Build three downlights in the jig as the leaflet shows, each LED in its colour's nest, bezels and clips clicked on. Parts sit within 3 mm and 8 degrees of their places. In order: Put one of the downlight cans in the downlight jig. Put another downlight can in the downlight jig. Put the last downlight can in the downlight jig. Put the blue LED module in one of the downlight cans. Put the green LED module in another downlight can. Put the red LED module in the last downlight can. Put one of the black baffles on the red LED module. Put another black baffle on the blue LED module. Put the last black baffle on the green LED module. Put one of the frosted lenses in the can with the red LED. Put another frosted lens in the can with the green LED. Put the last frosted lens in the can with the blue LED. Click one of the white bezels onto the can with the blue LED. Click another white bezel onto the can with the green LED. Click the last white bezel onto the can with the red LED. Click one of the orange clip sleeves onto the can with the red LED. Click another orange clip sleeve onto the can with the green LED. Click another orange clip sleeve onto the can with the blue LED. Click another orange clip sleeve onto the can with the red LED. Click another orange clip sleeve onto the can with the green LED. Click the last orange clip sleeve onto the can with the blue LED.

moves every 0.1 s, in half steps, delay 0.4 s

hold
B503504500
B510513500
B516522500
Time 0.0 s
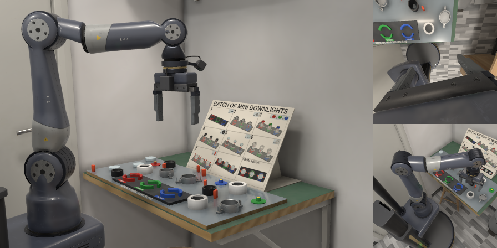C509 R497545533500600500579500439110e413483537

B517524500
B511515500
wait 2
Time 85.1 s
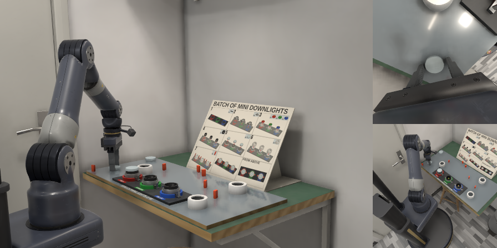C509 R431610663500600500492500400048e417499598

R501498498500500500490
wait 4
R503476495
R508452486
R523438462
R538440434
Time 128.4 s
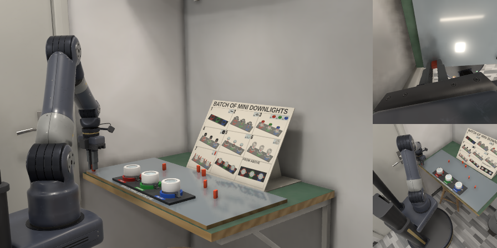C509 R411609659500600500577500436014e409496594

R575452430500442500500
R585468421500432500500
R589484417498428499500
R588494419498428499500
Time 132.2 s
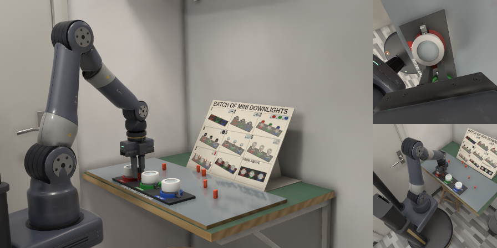C509 R460605614500600501580500561014e423487568

hold
hold
R500494500
R500474500
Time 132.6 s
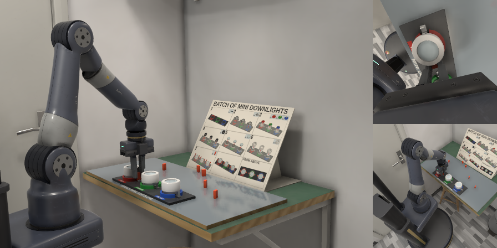C509 R460606614500600500580500561026e423487568

R500454500
R508444502500502500500
R520444504500506500504
R552462513500510500500
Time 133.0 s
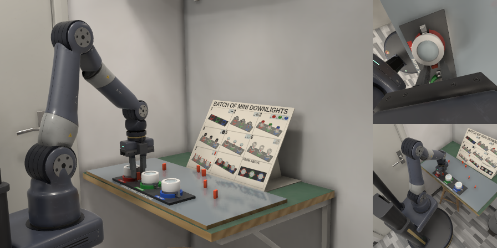C509 R460603614500600500580500561026e422487566

R583480523500514500500
R603494529499518502500
R606500531500520500500
R611502531500520500500
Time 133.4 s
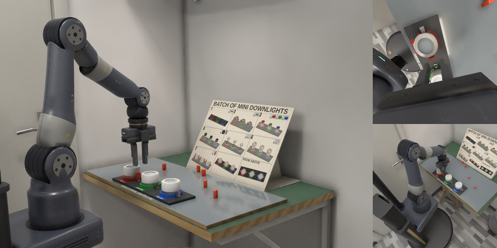C509 R466592615501600500582500557030e420486563

R611500531501522498500
R611500531501522498500
R604502530501520498500
R597516526501518498500
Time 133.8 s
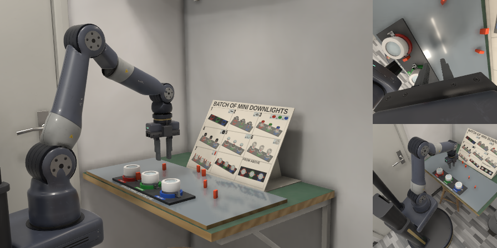C509 R488592622499600500589501545030e435491573

R580530521501516498500
R548540513500512500500
R521542507
R504524500501502498500
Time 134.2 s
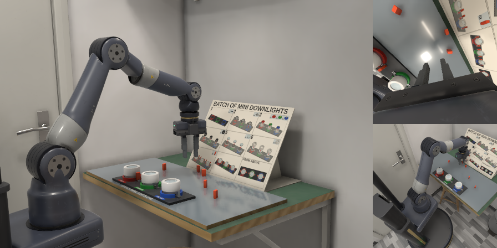C509 R511593629500600500595500531030e450502581

hold
hold
R498500499
hold
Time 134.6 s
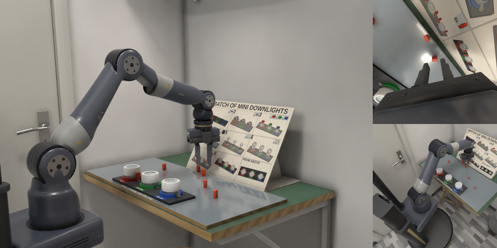C509 R518601631499600500597501525030e457508585

hold
hold
hold
hold
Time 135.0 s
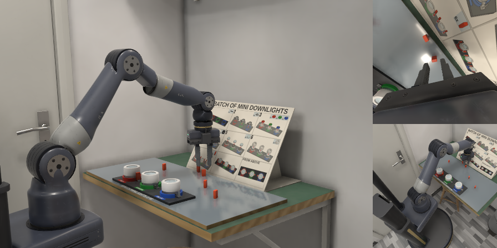C509 R518601631500600500597500525030e457508585

R496516498500510500500
R496532498500520500500
R498536499500516500500
R500528500
R498516499
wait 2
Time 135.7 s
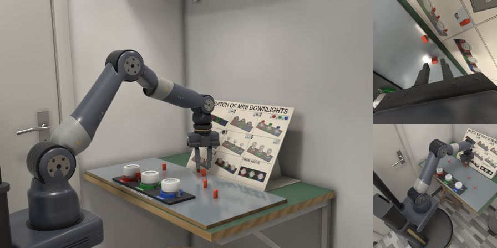C509 R518606631500600500599500517030e458509586

R499498497500500500470
hold
hold
hold
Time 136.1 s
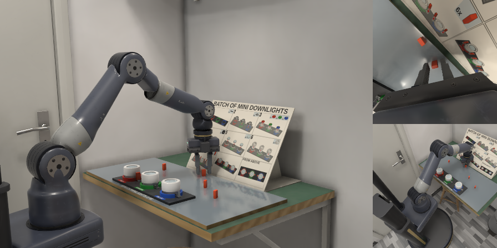C509 R518609631500600500599500516030e458510586

hold
hold
hold
hold
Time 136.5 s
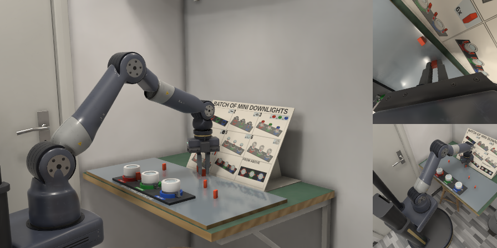C509 R518609631500600500599500516015e458510586

R496472495500496500500
R487446486500492500500
R464434462500484500500
R441438438500478500500
R423452421500472500500
R418472413500470500500
R412486408500468500500
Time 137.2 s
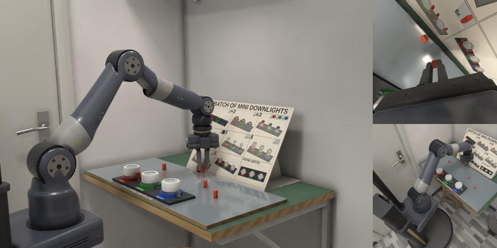C509 R516602629500600500598500520014e453504582

R414494411499470502500
R416496412499472502500
R418500416499474502500
R437508436499482502500
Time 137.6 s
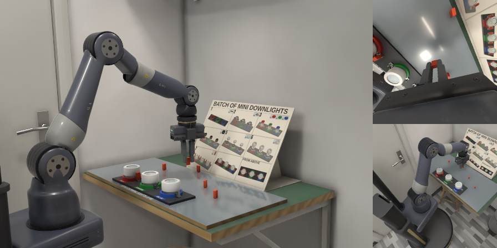C509 R500593612501600501592499540014e437491568

R461514458500490500500
R482510479
R495504493500498500500
R500500500
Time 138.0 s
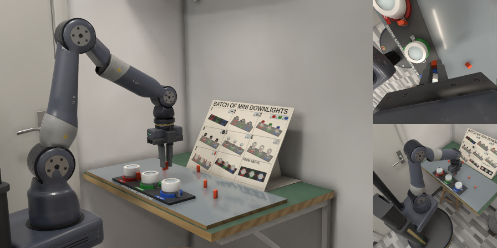C509 R482593593500600501582500558014e422485557

hold
hold
hold
hold
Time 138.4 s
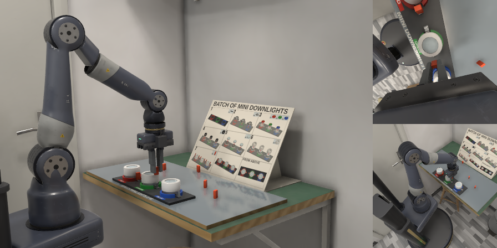C509 R478595590500600501580499561014e421485556

R502498501
hold
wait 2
R500512500
R500524500
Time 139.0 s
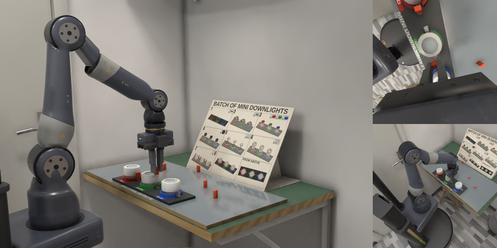C509 R479594590500600501580500560014e421485556

R500528500
R498524499
R498522499
R500520500
R500518500
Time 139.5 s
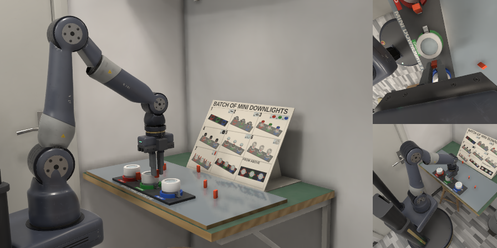C509 R479599590500600500580500560014e423485557

R500518500
R501520498
R501518498
R499516497
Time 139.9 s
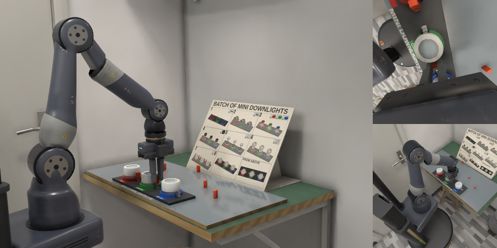C509 R478603590500600501580500560014e426486559

R500520500
R500522500
hold
hold
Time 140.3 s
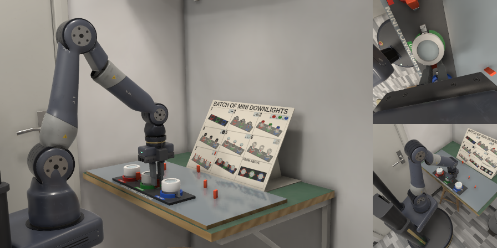C509 R479605590500600501580499561014e428486560

R500510500
R498502499497500501512
R498500499
hold
R501498498
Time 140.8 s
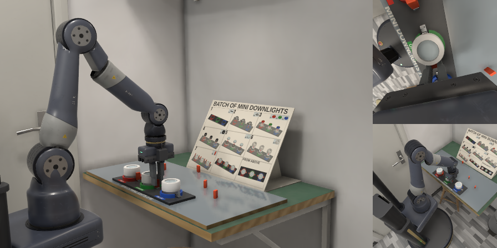C509 R479605590500600501580499560014e428487560

R501494498
R500474500
R503454499
R509444496
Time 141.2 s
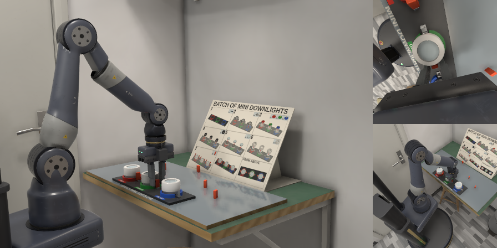C509 R478605590500600500580500561026e428487560

R521446491500498500504
R549462477500494500500
R578480463500492500500
R599492454500490500500
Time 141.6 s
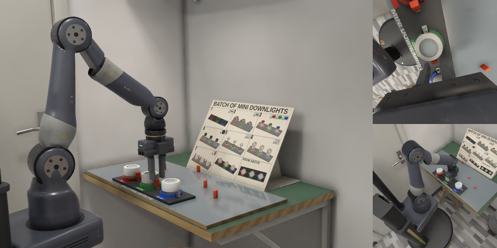C509 R479597590500600500580500561026e423485557

R605498451500488500500
R605504451500488500500
R605508451500488500500
R600518455500488500500
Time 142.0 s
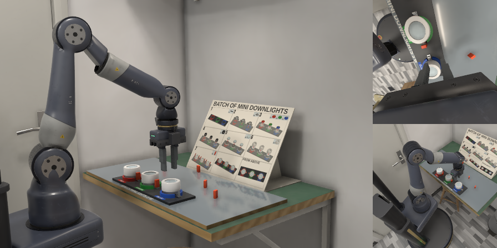C509 R494591583500600500576500565030e429487556

R589530458499490497500
R562540470499492497500
R531540485
R509524496
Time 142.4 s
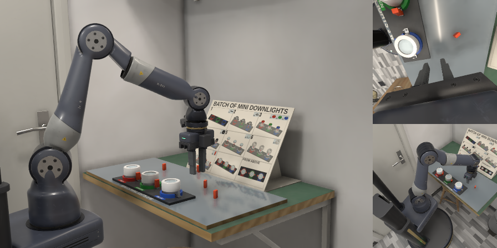C509 R516593573499600500570500572030e446493556

hold
hold
hold
hold
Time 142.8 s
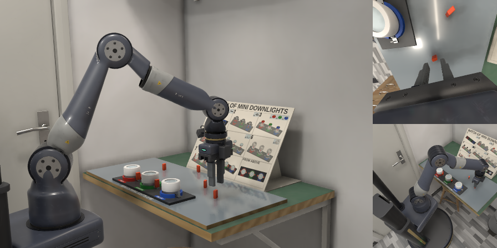C509 R526601569500600500567500574030e455498556

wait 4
R497516501500486500500
R496532503500476500500
R496536503500484500500
R497530501
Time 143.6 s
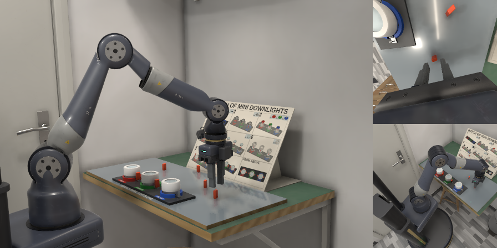C509 R525601569500600500567500574030e455498556

R498518499
hold
hold
R500500500500500500470
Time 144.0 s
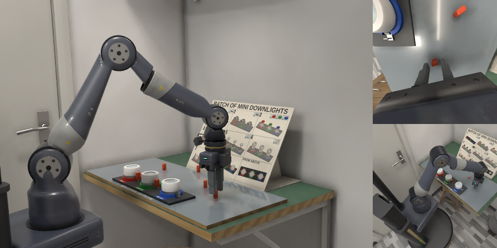C509 R525608569500600500559500581030e458500557

hold
hold
R498498499
hold
hold
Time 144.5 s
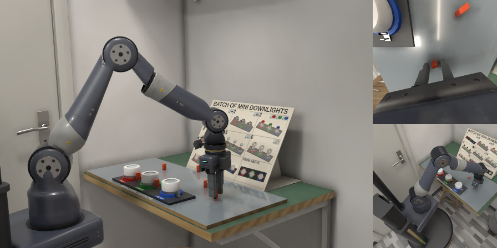C509 R525609569500600500559500581025e458500557

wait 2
R496472500500504500500
R485446498500510500500
R453430494500518500500
R420434492500526500500
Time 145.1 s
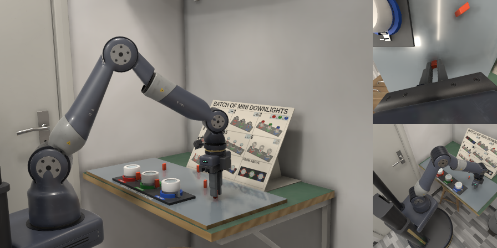C509 R525609569500600500559500581014e458500557

R398452490500528500500
R392476488499528502500
R415500492499522502500
R444512494500514500500
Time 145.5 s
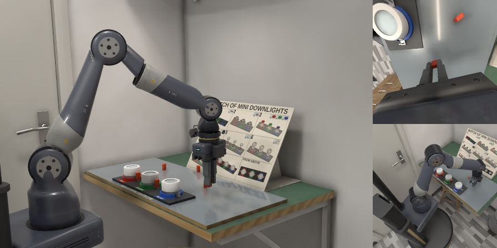C509 R516596568501600500569500573014e445492555

R475512495
hold
R500500500
hold
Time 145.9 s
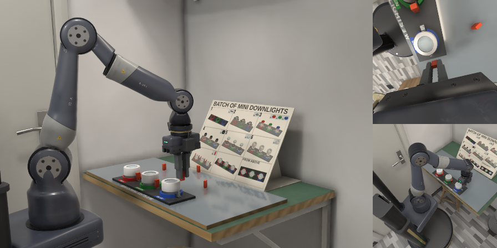C509 R497594566501600500579500561014e430486552

hold
hold
hold
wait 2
R502512501
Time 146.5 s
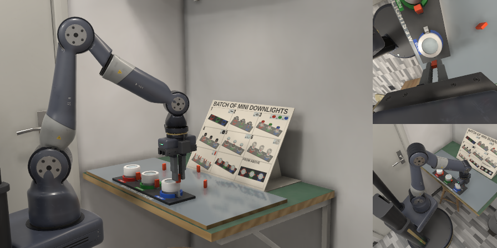C509 R497595566500600500580500560014e430486552

R502522501
R500526500
R500526500
R500522500
R498518499
R498518499
R500520500
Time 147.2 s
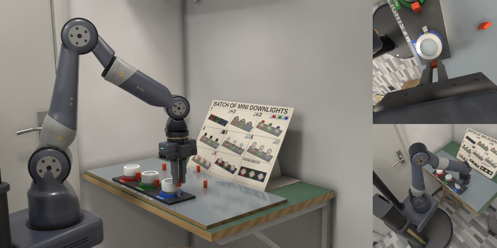C509 R497599566500600500580500560014e433487553

R500520500
R500518500
R500518500
R500520500
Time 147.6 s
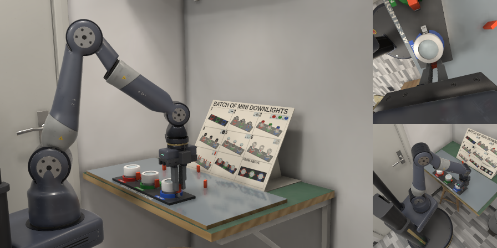C509 R497604566500600500580500560014e436488554

R500522500
hold
hold
R500510500
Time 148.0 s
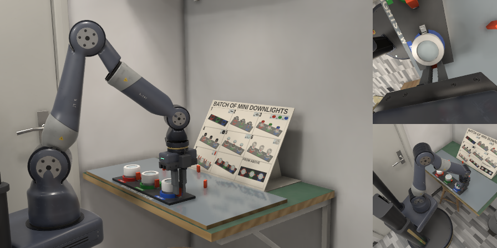C509 R497605566501600500580500561014e437489554

R500502500499500502512
R500500500
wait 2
R500494500
R500472500
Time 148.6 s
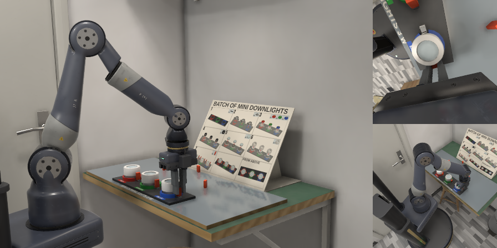C509 R497606566500600500580500561024e437489554

R500450500
R501442510501508498500
R505448528500518500504
R514464562500536500500
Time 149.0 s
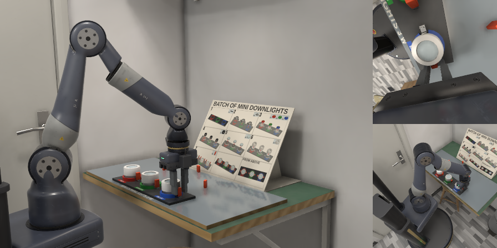C509 R497604566500600500580501561026e436488553

R520482596500552500500
R523494616500564500500
R526500619502572501500
R523502616502576501500
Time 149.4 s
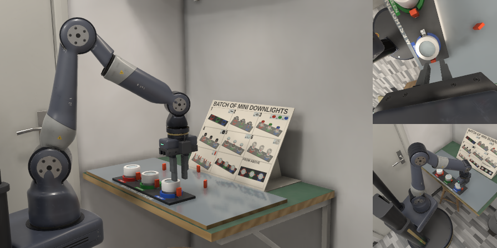C509 R498593570500600500585500553030e431487554

R524500614500578500500
R524500614501580498500
R525500612501578498500
R524502614502578501500
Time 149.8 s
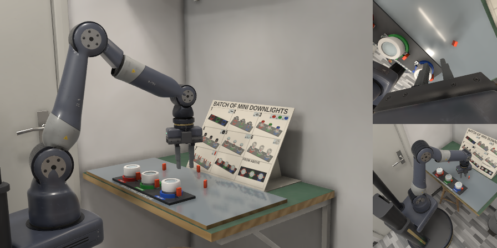C509 R503592595500600500600500506030e439491564

R523506616502576501500
R522516613501570498500
R521528603501562498500
R515540572503546499500
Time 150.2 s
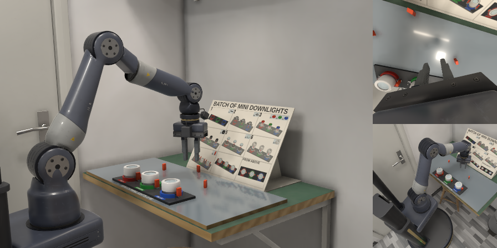C509 R508592620500600499587500450030e447498577

R507540533503528499500
R501524510501514498500
hold
R501500498
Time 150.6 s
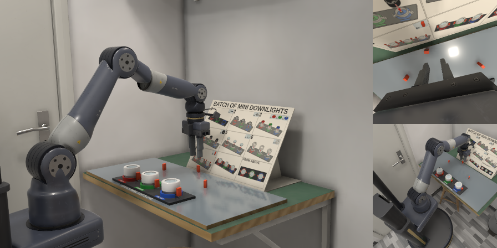C509 R513596643500600499553500415030e454510591

R501500498502500501500
hold
R499498497500500500500
R497500496
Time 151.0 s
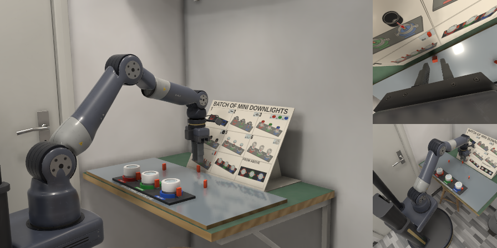C509 R513601646500600500545500411030e455512592

R497514496
R497530496500498500500
R499536497
R499530497
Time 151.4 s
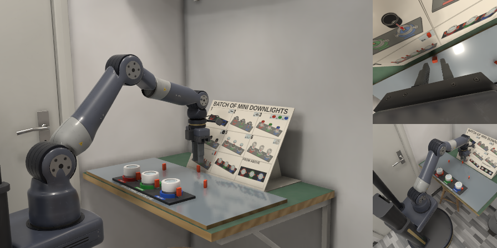C509 R513601646500600500545500411030e455512592

R499516497
hold
hold
R498498499500500500470
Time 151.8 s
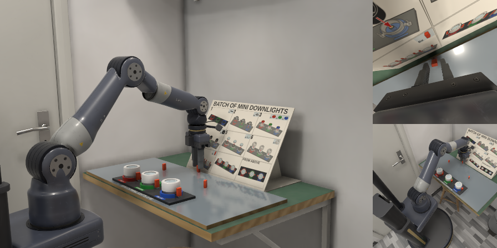C509 R513608645500600500546500411030e457514594

hold
hold
hold
hold
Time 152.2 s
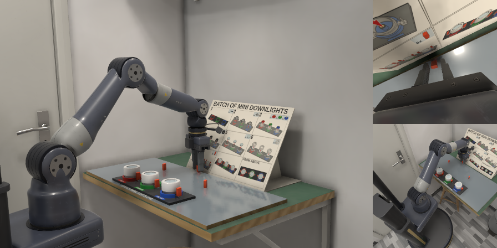C509 R513609645500600500546500411026e457514594

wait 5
R499498497
hold
hold
R493472496500508500500
R482448495500520500500
R454434488501536498500
R421438482500550500500
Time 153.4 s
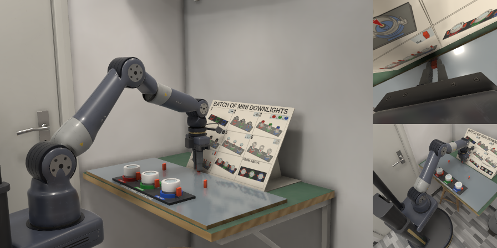C509 R513609645500600500546500411014e457514594

R399452476500562500500
R386470474499570502500
R382484474499572502500
R382492474500574500500
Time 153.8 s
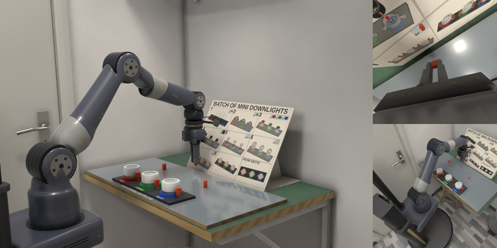C509 R506598644501600500528500404014e448504589

R383496472500574500500
R385498473502572501500
R385498473502566501500
R393500475499556502500
